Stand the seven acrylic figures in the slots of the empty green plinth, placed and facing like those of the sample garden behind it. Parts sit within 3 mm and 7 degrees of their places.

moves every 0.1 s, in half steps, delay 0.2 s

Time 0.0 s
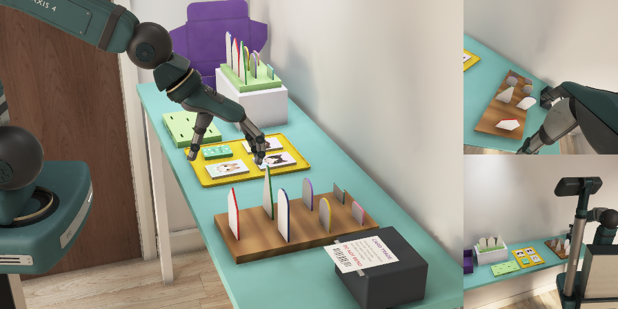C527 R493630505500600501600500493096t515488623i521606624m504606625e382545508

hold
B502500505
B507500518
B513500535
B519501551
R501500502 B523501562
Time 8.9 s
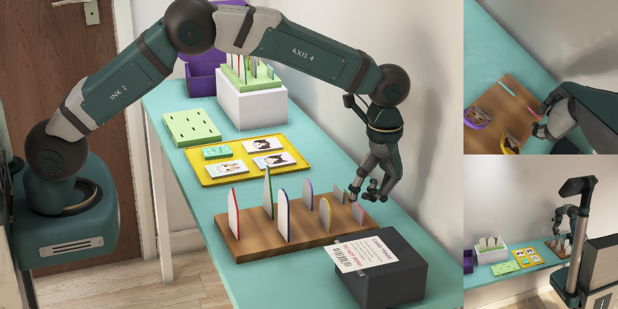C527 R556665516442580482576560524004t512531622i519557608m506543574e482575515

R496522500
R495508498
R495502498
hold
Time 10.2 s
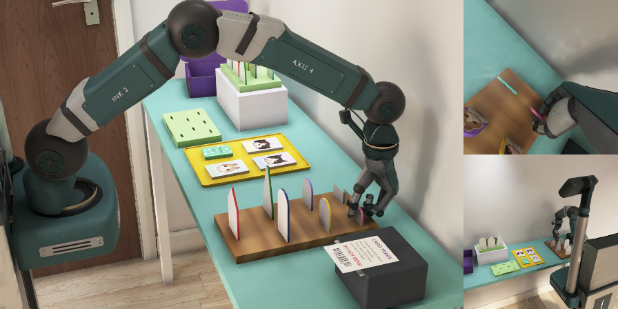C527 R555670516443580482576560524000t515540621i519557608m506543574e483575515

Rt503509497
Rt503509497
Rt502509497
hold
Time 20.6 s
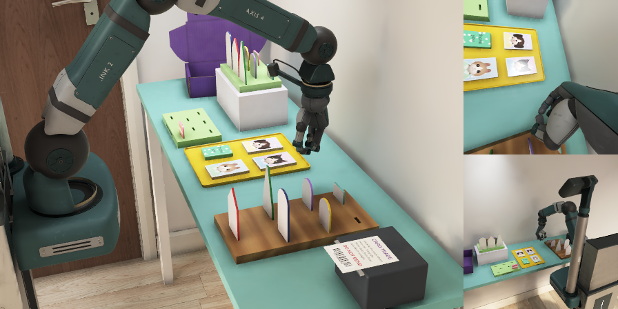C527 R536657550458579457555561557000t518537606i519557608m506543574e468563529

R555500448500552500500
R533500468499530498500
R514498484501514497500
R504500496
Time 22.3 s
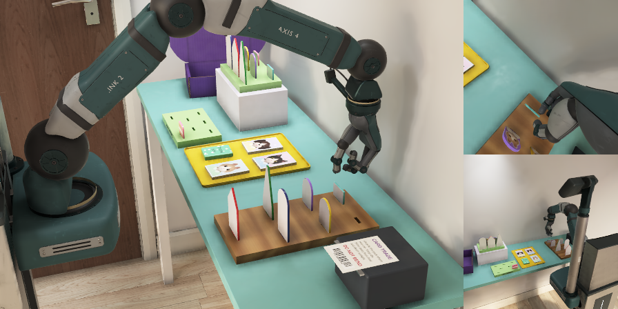C527 R550657536442580482576560523003t510532622i519557608m506543574e476569523

Rt499498501
Rt500498501
Rt501500500
R500504500
R499510503
R499522503
R498536501
R500546500
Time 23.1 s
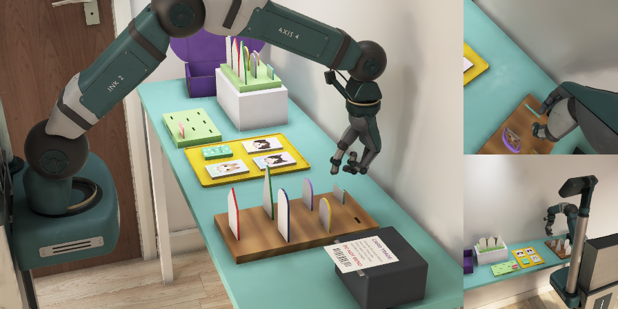C527 R550658536442580482576560523003t511532622i519557608m506543574e477569523

R500550500
R497542499
R495528498
R493514499
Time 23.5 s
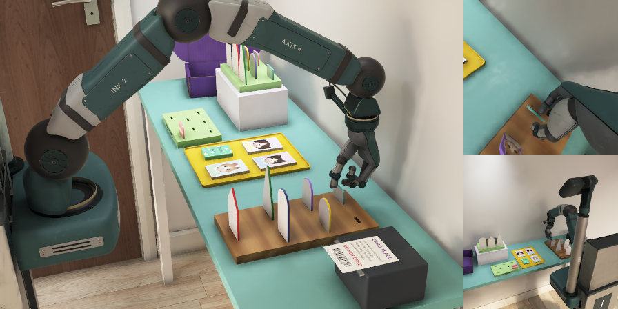C527 R550668536442580482576560523003t511532622i519557608m506543574e479572524

R495506498
hold
hold
hold
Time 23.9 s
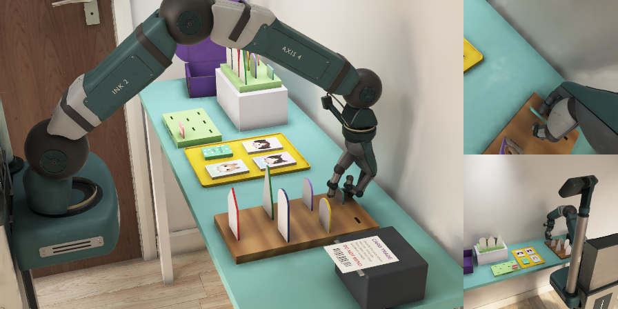C527 R548671536442580482576560523003t511532622i519557608m506543574e479572523

Rt502504500
Rt503509499
Rt503510498
Rt503510498
Rt503509497
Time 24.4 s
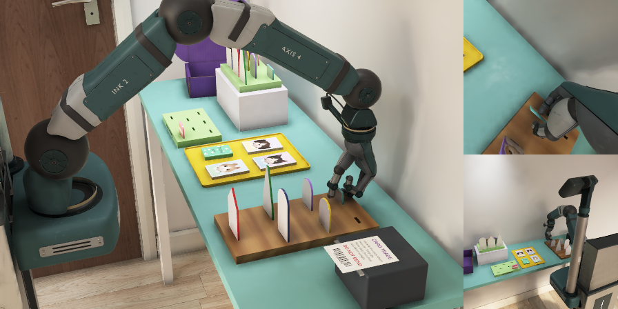C527 R548671536442580482576560523000t513537621i518557608m506543574e479572523

Rt503509497
Rt503509497
Rt502509497
hold
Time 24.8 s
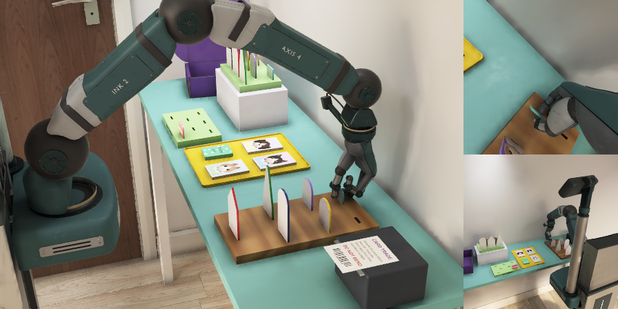C527 R549671536442580482576560523000t515545620i518558608m506543574e479572523

Rt502507498i500498500
hold
hold
R500496500
R500486500
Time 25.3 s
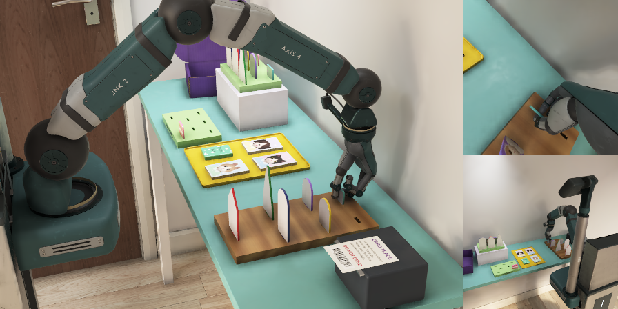C527 R549671536443580482576560523000t515546620i518559608m506543574e479572523

R498466501500498500500
R496448502
R492444511500492500500
R483448524500482500500
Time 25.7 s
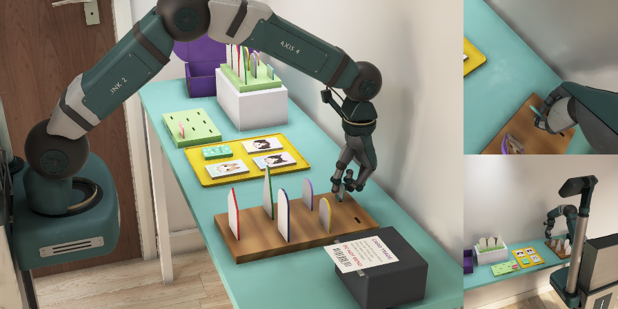C527 R548664536443580482576560524000t515546620i518559608m506543574e477569523

R463466547500466500500
R446484567500450500500
R432494583500438500500
R425498591500432500500
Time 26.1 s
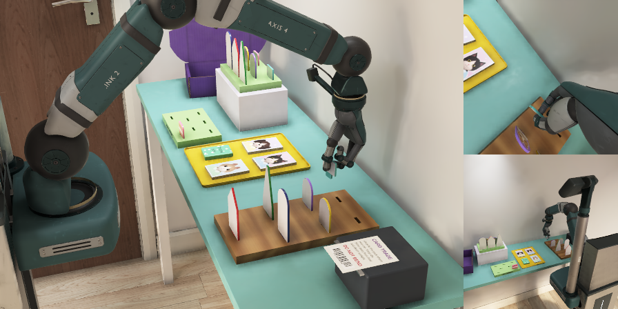C527 R541657545449580469568560542000t515546620i518559608m506543574e470564527

R419500594498430501500
R418502595499428503500
R419500594500428500500
R418500592500428500500
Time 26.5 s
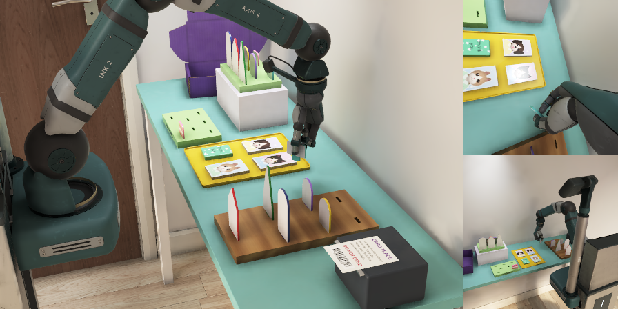C527 R525656564471580447538560570000t515546620i518559608m506543574e460559535

R418500592500428500500
R418500592500428500500
R418500590500428500500
R418500590498428501500
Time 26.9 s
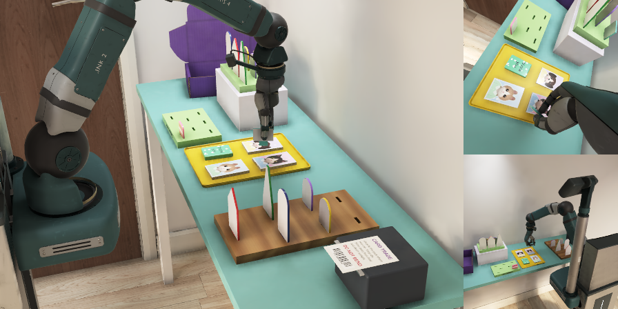C527 R509656584503580440496560580000t515546620i518559608m506543574e451556543

R418500590498428501500
R418502588500428500500
R420500587500428500500
R420500587500428500500
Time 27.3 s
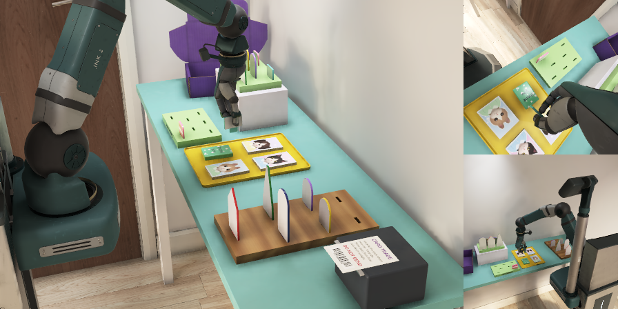C527 R493656604533580450455560566000t515546620i518559608m506543574e443556550

R422502586500428500500
R421500584500428500500
R423500583500428500500
R426502584502428499500
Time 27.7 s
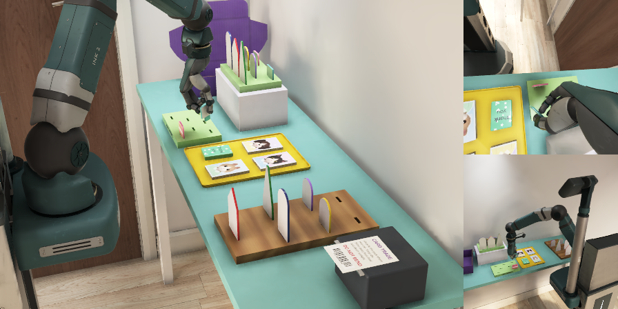C527 R477656623554580474427560533000t516546620i518559608m506543574e437559558

R427508581502430499500
R431514577500434500500
R443526564500444500500
R457534548500456500500
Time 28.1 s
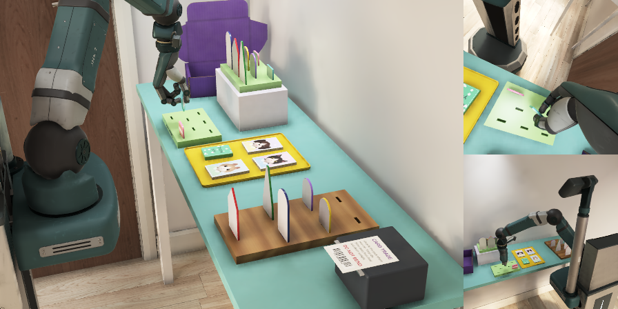C527 R461658642560580505420560493000t516546620i518559608m506543574e431563567

R474528529502474499500
R487516515502488499500
R496508504
R500502500500498500500
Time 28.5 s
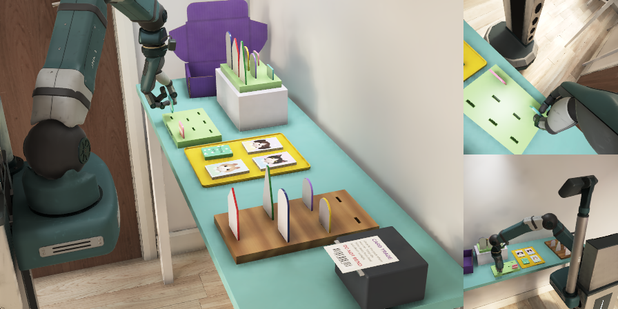C527 R455664650557580518424560476000t516546620i518559608m506543574e428568572

hold
hold
R500500500
hold
hold
